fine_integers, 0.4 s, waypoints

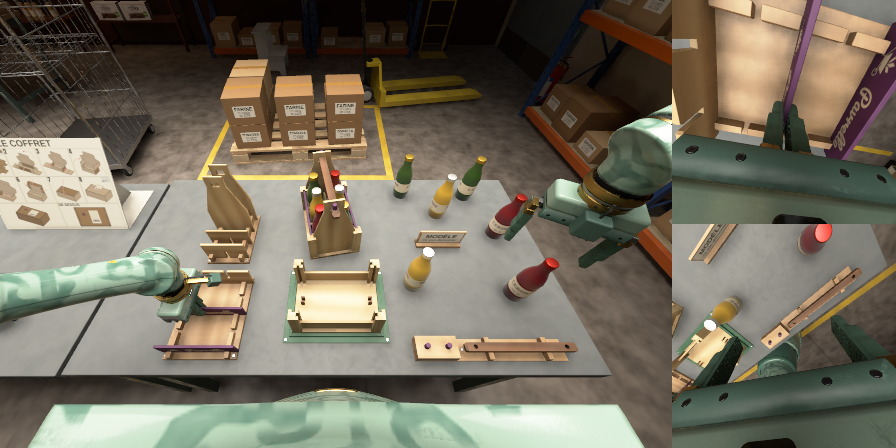R 360 -377 309, -1 0 -100, -48 -88 0, 110. L 341 347 45, 0 0 -100, -100 0 0, 5. Base. Head 0 52. Camera 107 0 692, 62 0 -78, 0 -100 0
35975,-37712,30909,-30434,7714,96,11000,34098,34727,4454,22204,-22212,62,475,0,0,0,2,8999

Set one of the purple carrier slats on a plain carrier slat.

35972,-37716,30915,-30432,7714,94,11000,34550,32560,9075,22216,-22220,87,0,0,2,0,0,9004
